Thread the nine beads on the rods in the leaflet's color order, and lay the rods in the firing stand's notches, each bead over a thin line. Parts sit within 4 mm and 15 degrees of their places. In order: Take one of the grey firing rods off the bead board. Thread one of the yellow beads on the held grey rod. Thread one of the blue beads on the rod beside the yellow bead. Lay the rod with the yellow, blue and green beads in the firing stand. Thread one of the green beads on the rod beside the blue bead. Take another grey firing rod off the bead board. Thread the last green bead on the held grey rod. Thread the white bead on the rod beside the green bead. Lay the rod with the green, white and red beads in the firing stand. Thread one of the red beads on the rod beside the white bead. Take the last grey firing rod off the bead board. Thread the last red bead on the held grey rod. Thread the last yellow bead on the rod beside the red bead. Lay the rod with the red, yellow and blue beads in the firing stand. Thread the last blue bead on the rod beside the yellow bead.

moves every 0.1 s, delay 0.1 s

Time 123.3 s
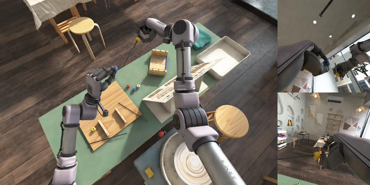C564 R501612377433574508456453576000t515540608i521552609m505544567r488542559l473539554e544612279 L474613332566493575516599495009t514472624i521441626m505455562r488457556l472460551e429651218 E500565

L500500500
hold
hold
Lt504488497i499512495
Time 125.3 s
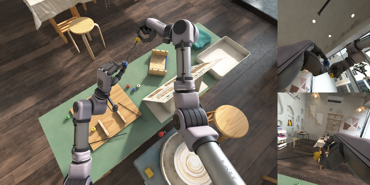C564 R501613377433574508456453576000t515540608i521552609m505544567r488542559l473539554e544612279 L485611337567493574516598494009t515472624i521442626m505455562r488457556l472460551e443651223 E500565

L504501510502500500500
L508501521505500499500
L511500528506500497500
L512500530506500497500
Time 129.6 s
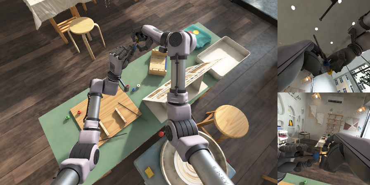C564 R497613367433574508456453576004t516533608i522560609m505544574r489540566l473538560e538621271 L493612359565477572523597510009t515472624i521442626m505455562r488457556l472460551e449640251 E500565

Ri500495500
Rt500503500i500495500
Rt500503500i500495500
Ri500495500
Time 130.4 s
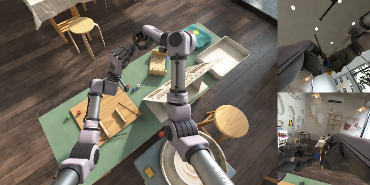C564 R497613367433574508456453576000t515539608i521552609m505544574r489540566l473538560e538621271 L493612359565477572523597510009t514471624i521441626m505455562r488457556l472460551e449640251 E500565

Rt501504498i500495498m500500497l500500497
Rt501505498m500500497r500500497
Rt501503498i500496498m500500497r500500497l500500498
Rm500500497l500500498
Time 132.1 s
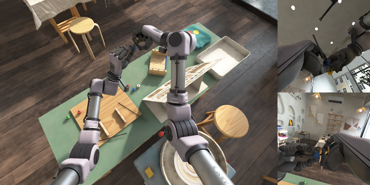C564 R497613367434575508456452576000t515538608i521551609m505544568r488541559l473539554e538621271 L493612359565477572523597510010t515472624i522440626m505455562r488457556l472460551e449640251 E500565

Lt500501500
L500501500t500501500i500499500
Rt501505498 L500502500t500502500i500498500
Rt501506498i499496498m500500499r500501499l500500499 Lt500506500i501493500m500501502r500501502l500501502
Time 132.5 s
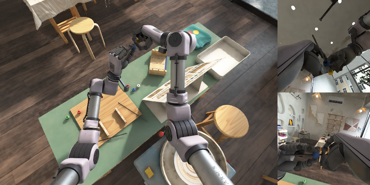C564 R497613367434575509455452576000t515538608i521551609m505544568r488541559l473539554e538621271 L493612359565477572523597510012t515474624i522439626m505455562r488457556l472460551e449640252 E500565

Rt501504499i500497499 L499501501t500508500i501489500m500502506r500501505l500501504
L497501501t500510500i501488500m500502507r500501505l501502505
L494502502t500510500i501488500m500501507r500501505l500502505
Rt502505498i500496498m500500501r500499501l500500501 L485506504499500501500t500511500i501489500m500500506r500501505l500501504
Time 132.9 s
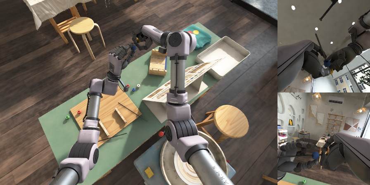C564 R497613367434575509455452576000t515539608i521551610m505544567r488542559l473539553e537621271 L492612359565477572523597510025t515483625i523428626m505457569r488458561l473462555e448640252 E500565

L474511504498501502500t501509500i501491500r500501504l500500503
L467523500494504504500r500501503
L466535494490507506500t500501500m500500501
L467543489486509507500t500499500
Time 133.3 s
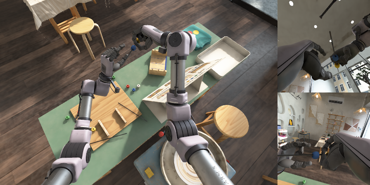C564 R497613367434575509455452576000t515539609i521551610m505544568r488541559l473539554e538621271 L480622360570486570518598501041t515493625i524417626m505457573r489460566l473462559e438640251 E500565

L468543486485509507500t500498500
R505499500 L469542485484508508500
R512499501499499501500 L470540484483506508500
R520499501 L470539483482505507500
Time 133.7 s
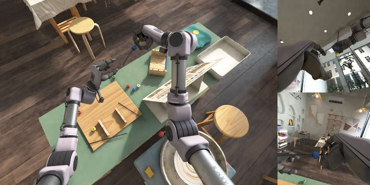C564 R499613367434575508455452576000t515539609i521551610m505544568r488541559l473539554e540621271 L467641353578510561506597477039t515491625i524417626m505457574r489460566l473462559e426643242 E500565

R526499501500499500500 L469537481482505506500
R524499501501499500500 L467536480482504507500
R518500500 L467535479482503507500
R510500500 L467532478481502506500
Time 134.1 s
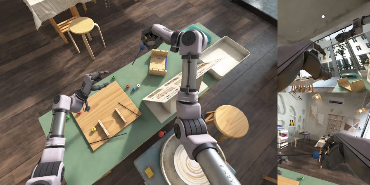C564 R508612367434575508455452575000t515539609i521551610m505544568r488541559l473539554e547621272 L453657344580533551495588452039t515491625i524417626m505457574r489460566l473462559e415643233 E500565

R504500500 L467529478481501506500
L465528478481500506500
L463526477482500506500
R500500500 L463523476482499506500
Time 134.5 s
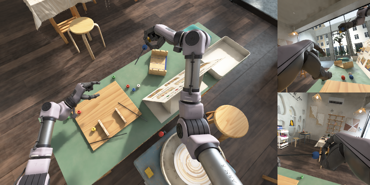C564 R509612367434575508454452575000t515539609i521551610m505544568r488541559l473539554e548621273 L440668336577549540489573433039t515491625i524417626m505457574r489460566l473462559e407642225 E500565

L463521476481497506500
L463518476482496506500
L462516475482496507500
L461512475482495507500
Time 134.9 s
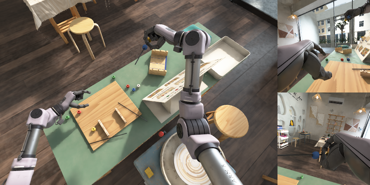C564 R509612367434575507454452575000t515539609i521551610m505544568r488541559l473539554e548621273 L422678323569567526486548414039t515491625i524417626m505457574r489460566l473462559e393636214 E500565

L462509476482493507500
L463506476483492507500
L463503476484492507500
L463499477484491507500
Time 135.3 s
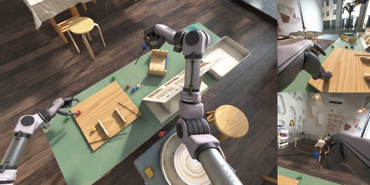C564 R509612367434575507454452575000t515539609i521551610m505544568r488541559l473539554e548621273 L408681314561577516491527404039t515491625i524417626m505457574r489460566l473462559e386630207 E500565

L465495479485490508500
L468496480486489508500
L472500481487489508500
L483510488491492506500
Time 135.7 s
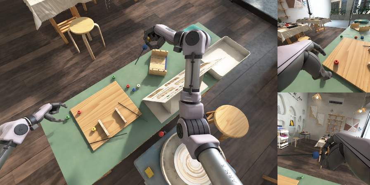C564 R509612367434574507454452575000t515539609i521551610m505544568r488541559l473539554e548621273 L393680305550586507504506400039t515491625i524417626m505457574r489460566l473462559e375617200 E500565

L494519495
L501518499499499500500
hold
L500502500
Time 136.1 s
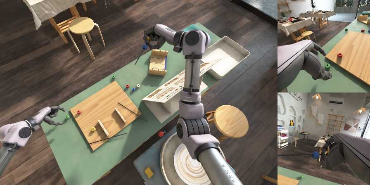C564 R509612367434575508454452575000t515539609i521551610m505544568r488541559l473539554e548621273 L390686302547588505509500400039t515491625i524417626m505457574r489460566l473462559e377619198 E500565

L500500500
hold
hold
hold
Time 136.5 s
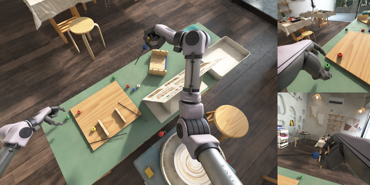C564 R509612367434575508454452575000t515539609i521551610m505544568r488541559l473539554e548621273 L390686302547588505509500400039t515491625i524417626m505457574r489460566l473462559e377619198 E500565

hold
hold
hold
hold
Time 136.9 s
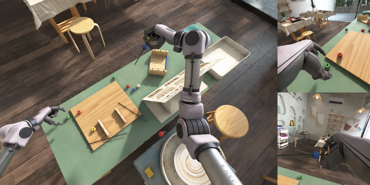C564 R509612367434575508454452575000t515539609i521551610m505544568r488541559l473539554e548621273 L390686302547588505509500400039t515491625i524417626m505457574r489460566l473462559e377619198 E500565

R500500500502500499500 L500500499500497500500
R500500500503500499500 L500500499500494500500
R500500500503500499500 L501501498499491500500
R500500500503500499500 L501500498500490500500
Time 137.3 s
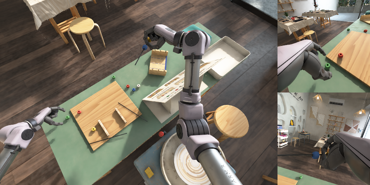C564 R509613367434575510454450574000t515539609i521551610m505544568r488541559l473539554e548622272 L390686302546588507515500401039t515491625i524417626m505457574r489460566l473462559e377620197 E500565

L502500499500491500500
L501500499500493500500
R500499500
hold
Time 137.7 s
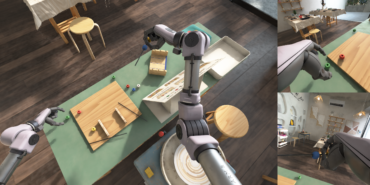C564 R509613367435575511454449573000t515539609i521551610m505544568r488541559l473539554e548622272 L391686302545588512526500403039t515491625i524417626m505457574r489460566l473462559e379621194 E500565

hold
hold
hold
hold
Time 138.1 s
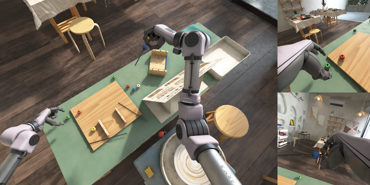C564 R509612367435575511454449573000t515539609i521551610m505544568r488541559l473539554e548622272 L391686302545588512526500403039t515491625i524417626m505457574r489460566l473462559e379621194 E500565

L501511504i500501500
L502523507t500496500i500504500
L504527506t500493500i500508500
L502522503t500490500i499510500
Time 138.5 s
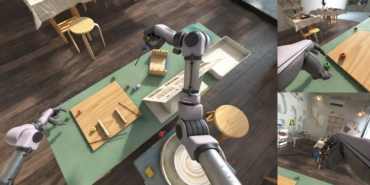C564 R510612367435575511454449573000t515539609i521551610m505544568r488541559l473539554e548622272 L392694304546588512526500403034t515488625i523421626m505457574r489460566l473462559e386629196 E500565

L499512500t500490500i499511500
L499504500t500491500i499511500
Lt500491500i499511500
Lt500490500i499509500
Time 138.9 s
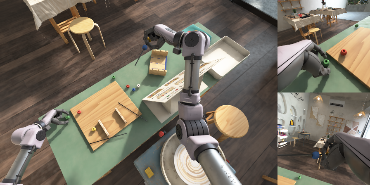C564 R509612367435575511454449573000t515539609i521551610m505544568r488541559l473539554e548622272 L391697304545588512526500403016t515477625i522434626m505457574r489460566l473462559e388631197 E500565

L500500500t499489500i499508499
Lt500496500i500504499
Lt500496498i499508497m500500499r500500499
Lt501493497i499512496m500500497r500500497l500500497
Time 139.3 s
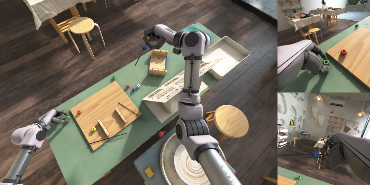C564 R509612367435575511454449573000t515539609i521551610m505544568r488541559l473539554e548622272 L391697304545588512526500403008t515471625i522439626m505457574r489460566l473462559e388631197 E500565

Lt501490496i499513495
Lt501493498i499508498m500500497r500500497
Lt502495499i500504499m500500497r500500497l500500498
Lm500500497l500500498
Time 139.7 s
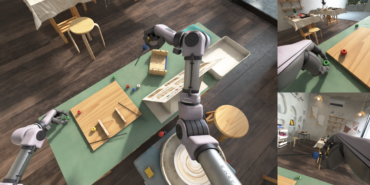C564 R509612367435575511454449573000t515539609i521551610m505544568r488541559l473539554e548622272 L391697304545588512526500403008t514472624i521441625m505457570r489460562l473462556e388631197 E500565

Lm500500497r500499498l500499498
Lt501495499m500499498r500499498
hold
hold
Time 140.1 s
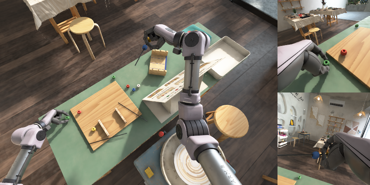C564 R509612367435575511454449573000t515539609i521551610m505544568r488541559l473539554e548622272 L391697304545588512526500403009t515472624i522441626m505456567r488459559l473461554e388631197 E500565

hold
hold
hold
hold
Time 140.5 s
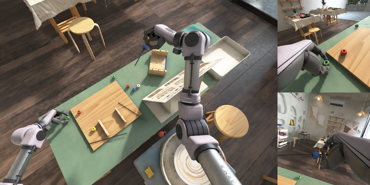C564 R509612367435575511454449573000t515539609i521551610m505544568r488541559l473539554e548622272 L391697304545588512526500403009t515472624i522441626m505456567r488459559l473461554e388631197 E500565

hold
hold
L501487501501501500500
L506474502502502499500
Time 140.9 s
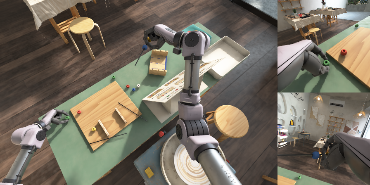C564 R509612367435575511454449573000t515539609i521551610m505544568r488541559l473539554e548622272 L391697304545588512526500403009t515472624i522441626m505456567r488459559l473461554e388631197 E500565

L523475504504507497500
L541483507508512494500
L551489510511514492500
L551491511512513492500i499506498
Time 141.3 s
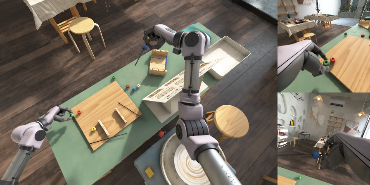C564 R510612367435575511454449573000t515539609i521551610m505544568r488541559l473539554e548622272 L406687307553583514512509401009t515472624i522441626m505456567r488459559l473461554e388630196 E500565

L549490511513512493500t502493499m500500499l500500499
L549488512514512493500t502492498i500508497r500499499l500499499
L548486513515511493500t502491498i499509497m500500498r500499498l500499498
L547483513516510493500t502490498i499510497m500499497
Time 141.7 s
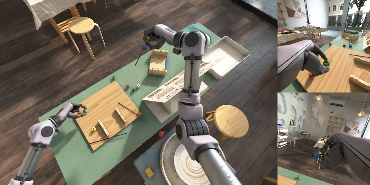C564 R509612367435575511454449573000t515539609i521551610m505544568r488541559l473539554e548622272 L427682312564574520497528404008t515472624i521441625m505456566r488458558l472461553e397638199 E500565

L544481512516509494500t502489497i499511496r500499498l500499498
L543478513517508494500
L541476513517507494500
L541473513518506494500
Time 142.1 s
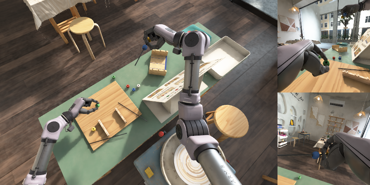C564 R509612367435575511454449573000t515539609i521551610m505544568r488541559l473539554e548622272 L446672318572563529490551414008t515472624i521442625m505455563r488457556l472460551e406644203 E500565

L539471511518505494500
L536469511518504494500t502490498i499509497
L535467511518503494500t502489497i499510496
L533466510518502494500t502490498i499509497
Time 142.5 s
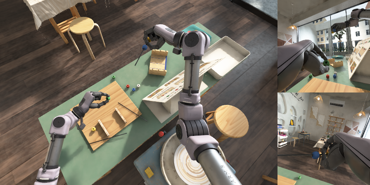C564 R509612367435575511454449573000t515539609i521551610m505544568r488541559l473539554e548622272 L462659323579548539490572431009t515472624i521442625m505455563r488457556l472460551e416648208 E500565

L531464509519501494500t502491498i499508497
L529462508519499494500t502492498i499507498
L527461507518498494500t502491498i499508497
L526460506518498494500t503490498i499509497
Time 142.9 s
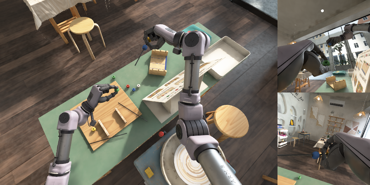C564 R509612367435575511454449573000t515539609i521551610m505544568r488541559l473539554e548622272 L473644326581531549496587451009t514472624i521441626m505455563r488457556l472460551e423650211 E500565

L524458506518498493500t502491498i499508497
L521458505518497493500t502492498i499507498
L518458504517495493500t502491498i499508497
L516459503516495493500t502490498i499510497
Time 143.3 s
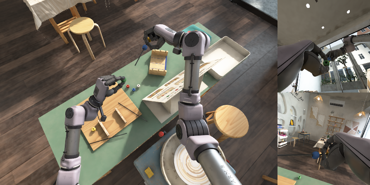C564 R509612367435575511454449573000t515539609i521551610m505544568r488541559l473539554e548622272 L483626329581510558506597475009t515472624i521441626m505455563r488457556l472460551e433651217 E500565

L513465502513495494500t502491498i499509497
L508474501509496495500t502492498i499507497
L504487500505498497500t502495499i500504499m500501501r500501501l500501501
L501496500m500501502r500501502l500501502
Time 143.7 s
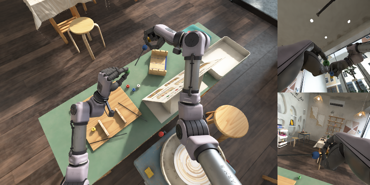C564 R509612367435575511454449573000t515539609i521551610m505544568r488541559l473539554e548622272 L487612330577493564515598492009t515471624i522441626m505455563r488457556l472460551e441652220 E500565

L500500500m500501503
Lt501496499i499506498r500501502
hold
hold
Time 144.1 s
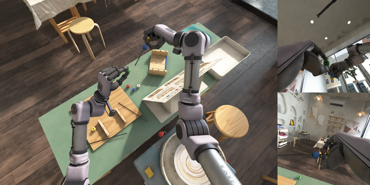C564 R509612367435575511454449573000t515539609i521551610m505544568r488541559l473539554e548622272 L487612330577492563516598493009t515472624i522441626m505456566r488459559l472461553e441652221 E500565

hold
hold
hold
hold
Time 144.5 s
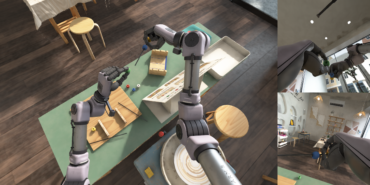C564 R509612367435575511454449573000t515539609i521551610m505544568r488541559l473539554e548622272 L487612330577492563516598493009t515472624i521441626m505456566r488459559l472461553e441652221 E500565

hold
hold
hold
hold
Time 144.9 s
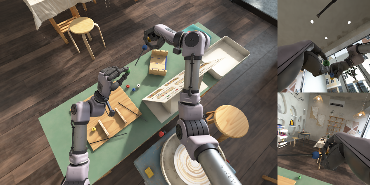C564 R509612367435575511454449573000t515539609i521551610m505544568r488541559l473539554e548622272 L487612330577493563516598493009t515472624i521441626m505456566r488459559l472461553e441652221 E500565

hold
hold
hold
hold
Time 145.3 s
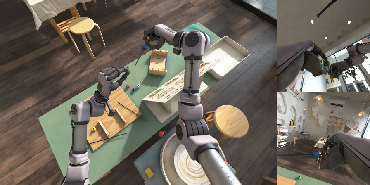C564 R509612367435575511454449573000t515539609i521551610m505544568r488541559l473539554e548622272 L487612330577493563516598493009t515472624i521441626m505456566r488459559l472461553e441652221 E500565

L511499500501500500500
L520498501501499499500
L519498506501499499500
L511499510
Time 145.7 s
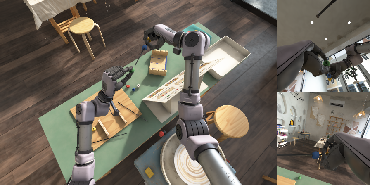C564 R510612367435575511454449573000t515539609i521551610m505544568r488541559l473539554e548622272 L493611331576491564517598494009t515472624i521441626m505456566r488459559l472461553e449651222 E500565

L505499513
L505500513
L506500512
L505500510
